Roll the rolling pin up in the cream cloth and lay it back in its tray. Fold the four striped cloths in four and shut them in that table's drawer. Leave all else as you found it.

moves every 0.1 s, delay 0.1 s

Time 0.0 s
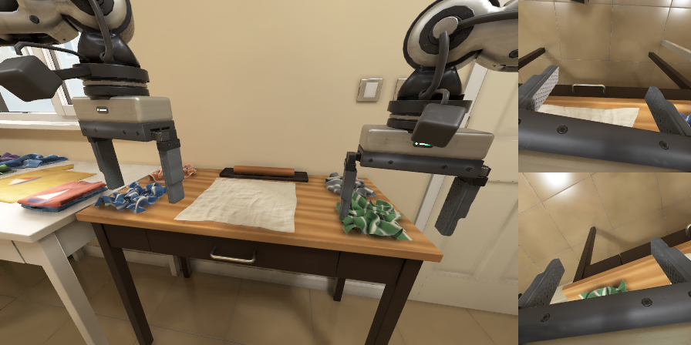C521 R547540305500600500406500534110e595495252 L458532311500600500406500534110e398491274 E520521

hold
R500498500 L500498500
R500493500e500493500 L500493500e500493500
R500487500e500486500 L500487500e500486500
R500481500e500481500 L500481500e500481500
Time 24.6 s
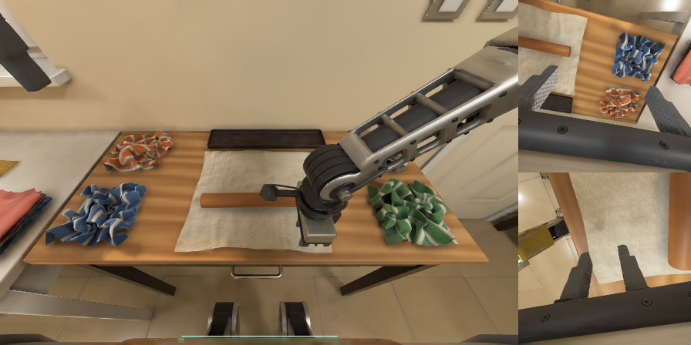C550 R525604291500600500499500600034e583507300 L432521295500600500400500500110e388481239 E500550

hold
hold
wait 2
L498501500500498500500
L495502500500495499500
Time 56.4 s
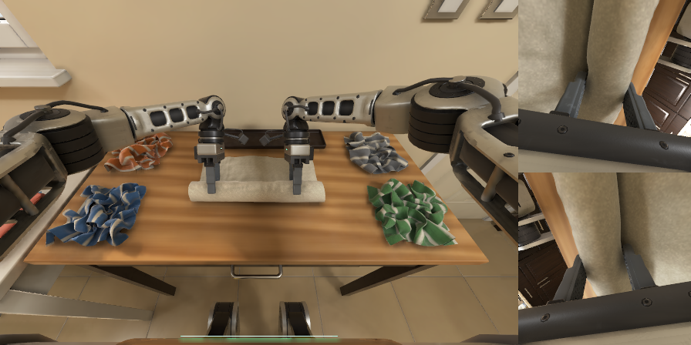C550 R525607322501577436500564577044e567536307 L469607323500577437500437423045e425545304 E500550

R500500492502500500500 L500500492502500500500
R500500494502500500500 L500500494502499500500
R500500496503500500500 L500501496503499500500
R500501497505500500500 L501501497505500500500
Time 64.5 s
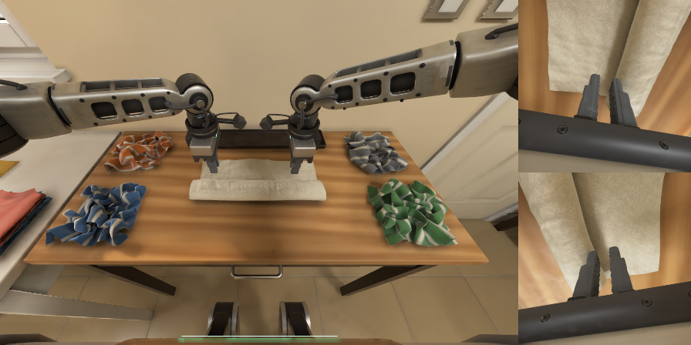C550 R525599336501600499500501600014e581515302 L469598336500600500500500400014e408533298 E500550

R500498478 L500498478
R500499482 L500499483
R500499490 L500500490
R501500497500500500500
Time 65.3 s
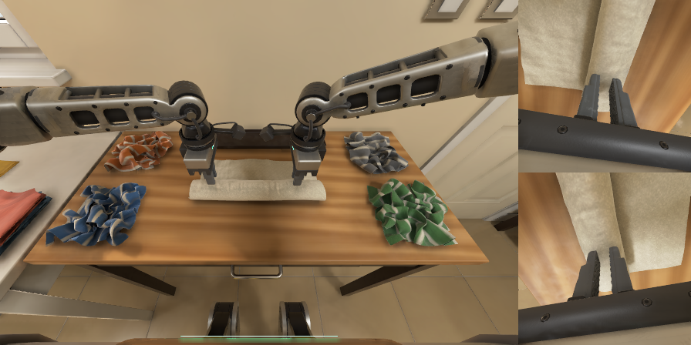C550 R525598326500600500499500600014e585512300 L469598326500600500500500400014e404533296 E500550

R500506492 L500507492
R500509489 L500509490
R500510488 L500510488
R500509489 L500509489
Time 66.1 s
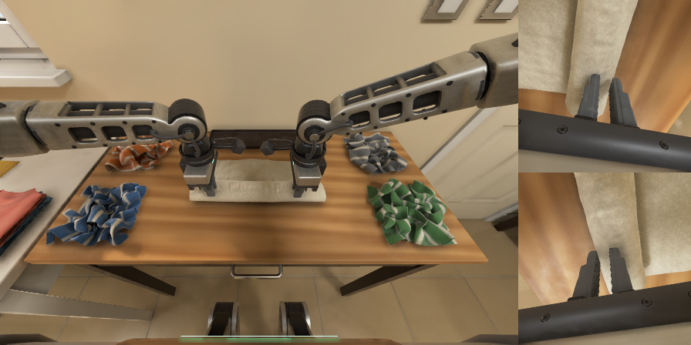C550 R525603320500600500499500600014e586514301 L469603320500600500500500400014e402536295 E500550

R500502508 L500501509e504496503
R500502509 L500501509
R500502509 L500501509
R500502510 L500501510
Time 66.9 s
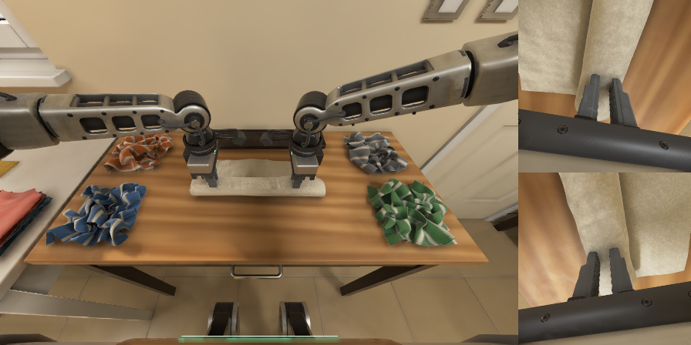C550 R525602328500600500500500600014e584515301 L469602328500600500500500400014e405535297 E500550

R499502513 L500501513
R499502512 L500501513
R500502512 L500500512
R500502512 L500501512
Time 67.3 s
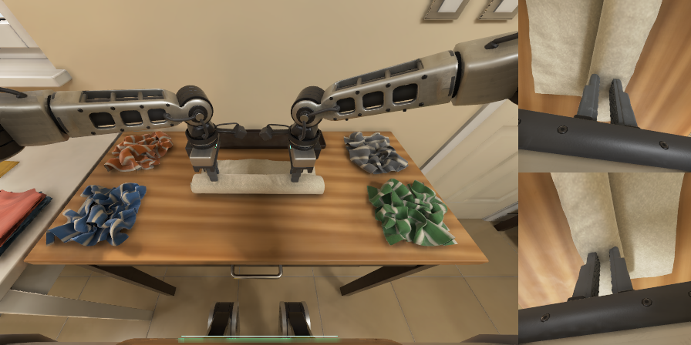C550 R525602333500600500499500600014e582517302 L469602333500600500500500400014e407535298 E500550

R500502512 L500501512
R500502512e494500502 L500501512
R500502511 L500502511
R500503511 L500502510
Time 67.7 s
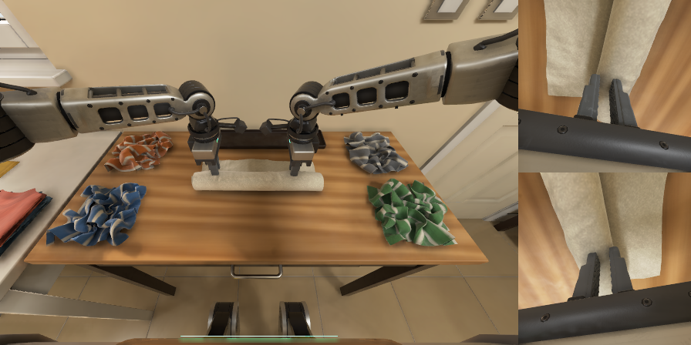C550 R525602339500600500500500600014e580517303 L469602339500600500500500400014e410535300 E500550

R500503510 L500502510
R500504509 L500503509
R500504508 L499503508
R500505507 L499503507
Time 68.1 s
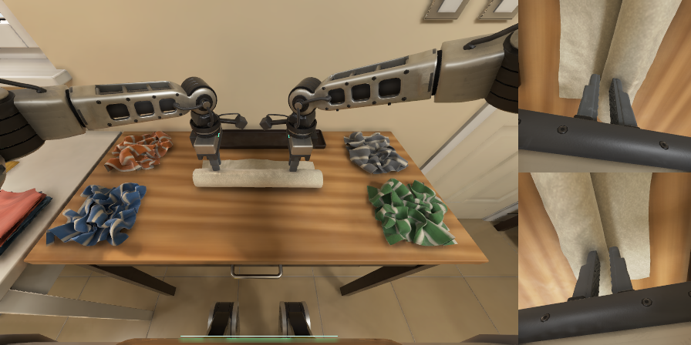C550 R525602342500600500500500600014e578518304 L469602343500600500500500400014e412535300 E500550

R500505506 L500503506
R500504503
hold
hold
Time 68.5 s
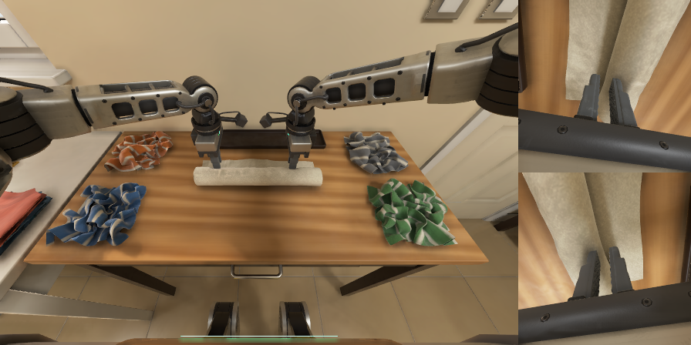C550 R525603345500600500500500600014e577519305 L469603345500600500500500400014e413536301 E500550

R500501500 L500499500
R500498500 L500496500
R500494500 L500493500
R500492500 L500491500
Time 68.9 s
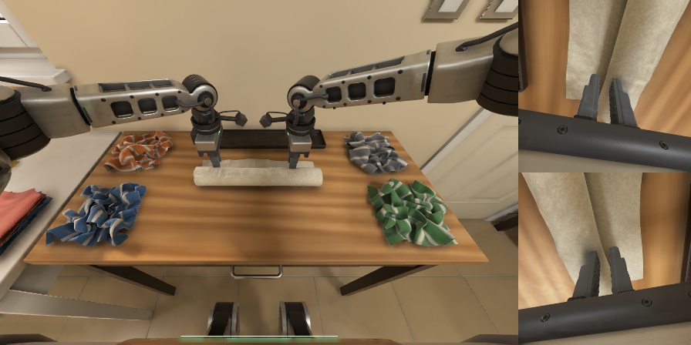C550 R525602345501600499499501600014e577519304 L469602345500600500500500400014e413535301 E500550

R500492500 L500492500
R500494499 L500494500
R500496494 L500496494
R500497488 L500497488
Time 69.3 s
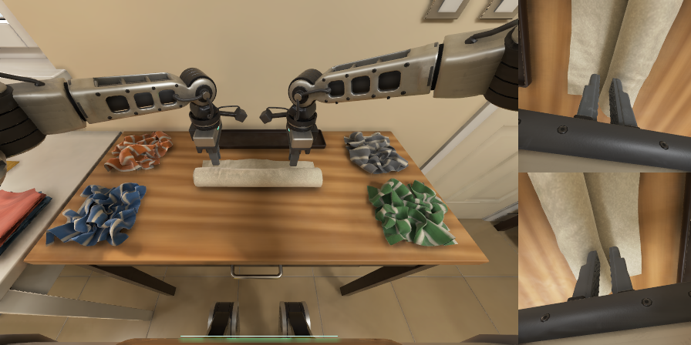C550 R525599344500600500499500600014e578518304 L469599345500600500500500400014e412534301 E500550

R500497481 L500498481
R500498476 L500498476
R500499477 L500499477
R500499482 L500499481
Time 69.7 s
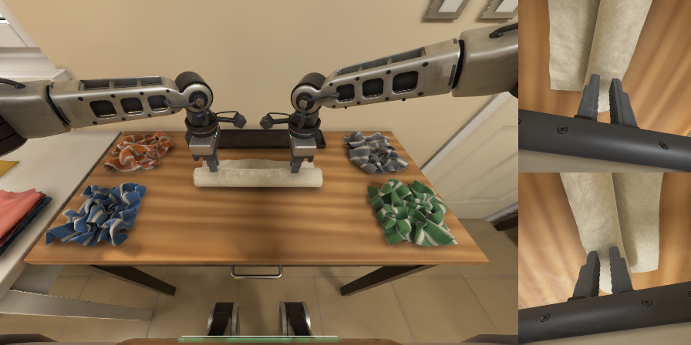C550 R525598335500600500499500600014e582515302 L469598336500600500500500400014e408533299 E500550

R500500490 L500500489
L500500497
R500500500
hold
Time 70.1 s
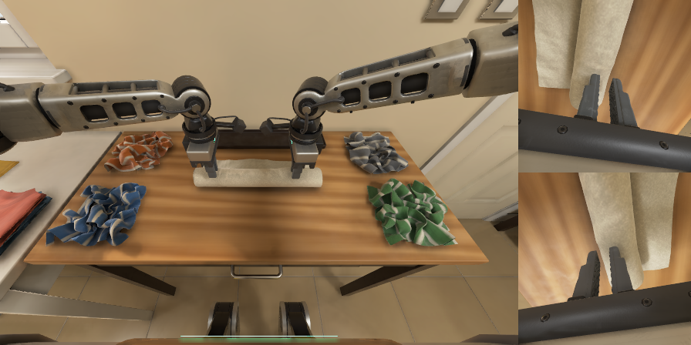C550 R525598332500600500500500600014e583514301 L469598332500600500500500400014e406533297 E500550

R500500500
R500503499 L500503499
R500507498500500500503 L500507498500500500503
R500510497 L500510498
R500511497 L500511498
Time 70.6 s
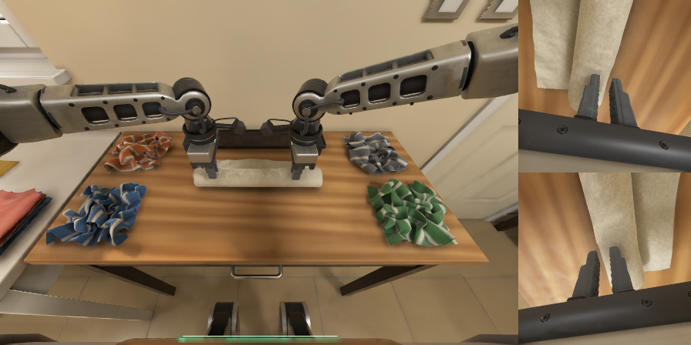C550 R525599331500600500500500600017e583515301 L469599332500600500500500400017e406534297 E500550

R500509498 L500509498
R500507499 L500507498
R500504501 L500504501
R500503504 L500502504
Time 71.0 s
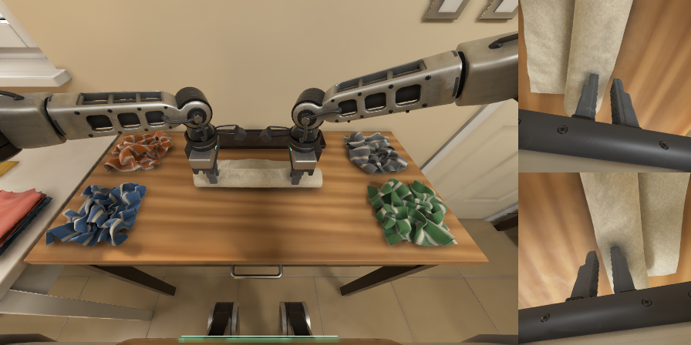C550 R525603331500600500499500600017e583516302 L469603331500600500500500400017e406535297 E500550

R500502507 L500502506
R500502507 L500502507
R500502508e495500502 L500501508
R500502509 L500501509
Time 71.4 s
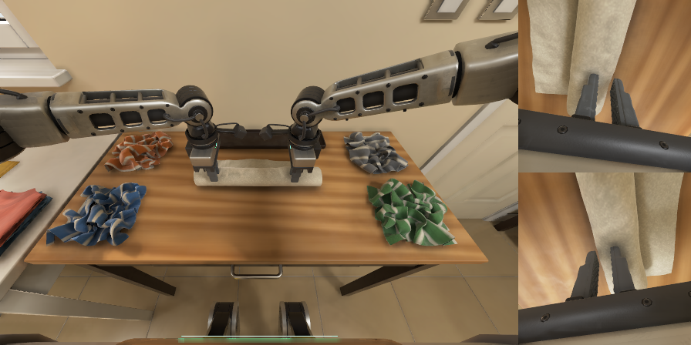C550 R525602333500600500500500600017e582516303 L469602334500600501500501400017e407535298 E500550

R500502509 L500501509
R500502509 L500501509
R500502510 L500501510
R500502511 L500501511
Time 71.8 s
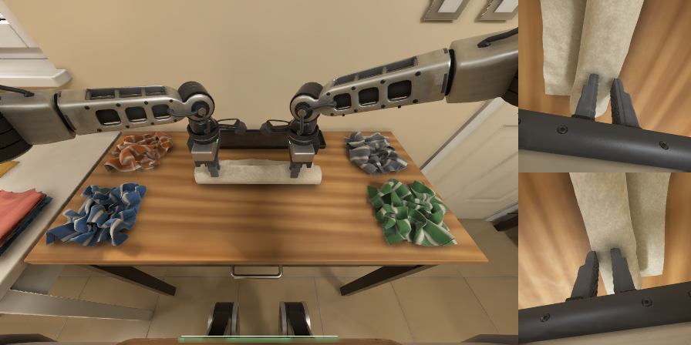C550 R525602337500600500500500600017e581517303 L469602337500600500500500400017e408535299 E500550

R500502512 L500501511
R500502512 L499501512
R500502511 L500501512
R500502511 L500501512
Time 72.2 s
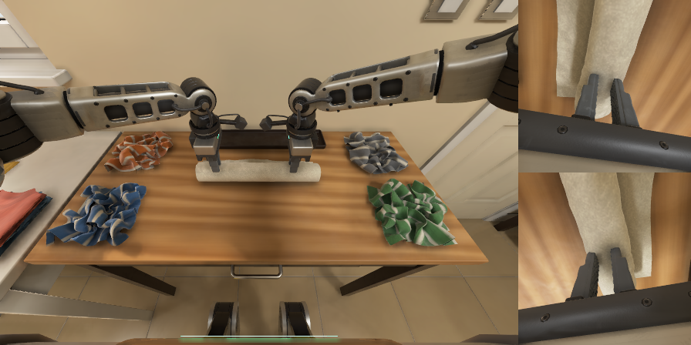C550 R525602342500600500499500600017e578519304 L469602343500600500500500400017e412536300 E500550

R500501512 L500500512
R500501512 L500500512
R500501512 L500500512
R500501512 L500501512
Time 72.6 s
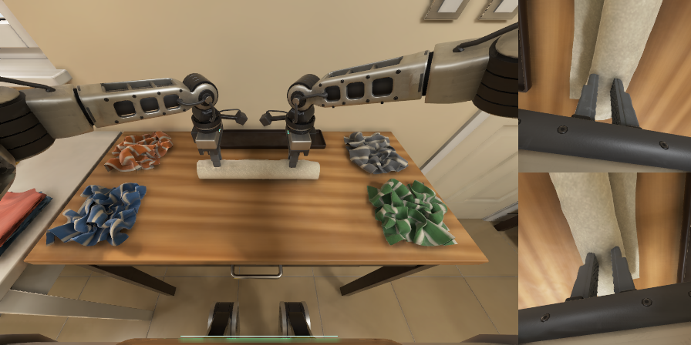C550 R525602347500600500499500600017e576520305 L469602347500600500500500400017e414536301 E500550

R500502512 L500501512
R500502512 L500501511
R500502512 L500501511
R500502511 L500501511
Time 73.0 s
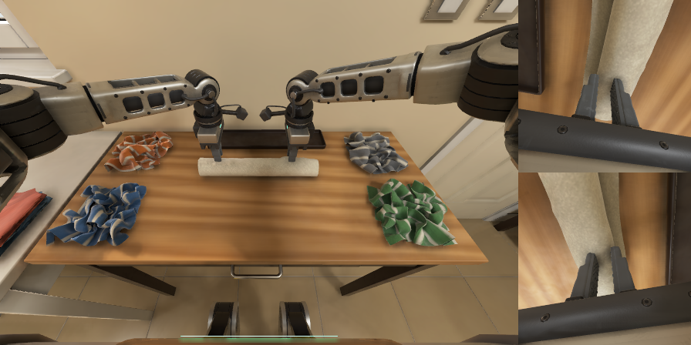C550 R525602352500600500500500600017e574522306 L469602353500600500500500400017e417536303 E500550

R500502511 L499501511
R500503510 L500502510
R500503509 L500502509
R500503509 L500502509
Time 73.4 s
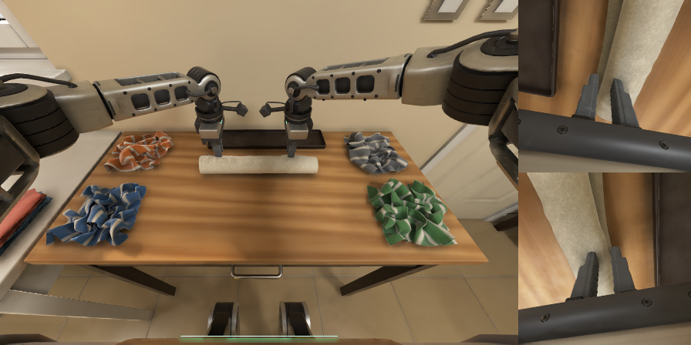C550 R525602357500600500499500600017e571524307 L469602357500600500500500400017e421537304 E500550

R499504508 L500502508
R499503507 L500502507
R500502506 L500502507
R500501506 L500501506
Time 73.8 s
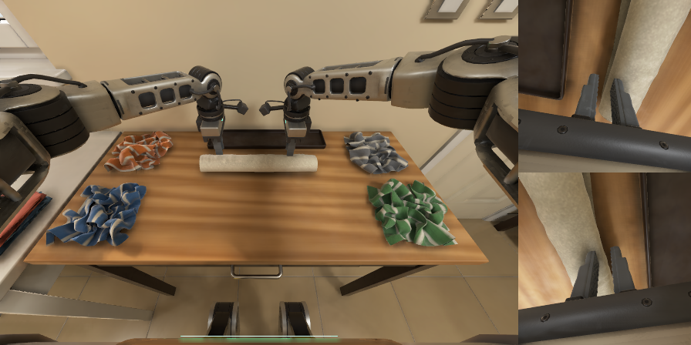C550 R525604360500600499499501600017e568526307 L468603361500600500500500400017e424537305 E500550

R500501503
hold
hold
hold
R500496501 L500497500
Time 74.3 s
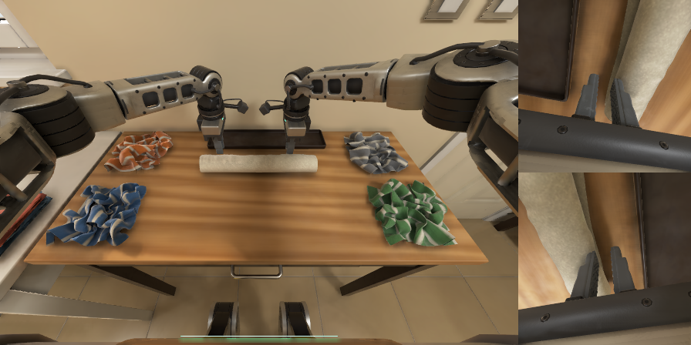C550 R525604361500600500499500600017e567527307 L469604362500600500500500400017e425537305 E500550

R500492501500500500497 L500493501
R500490501500500500497 L500489501
R500489501 L500488501500500500497
R500490501 L500491501
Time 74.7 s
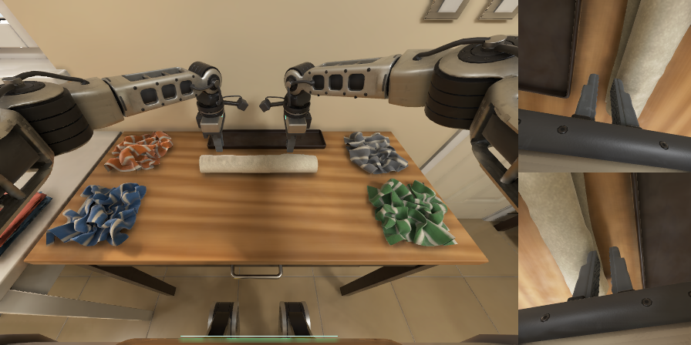C550 R525601362500600500499500600014e567525307 L469601362500600500500500400017e425536305 E500550

R500493500 L500494499
R500497494 L500496494
R500499487 L500498487
R500500480 L500500480
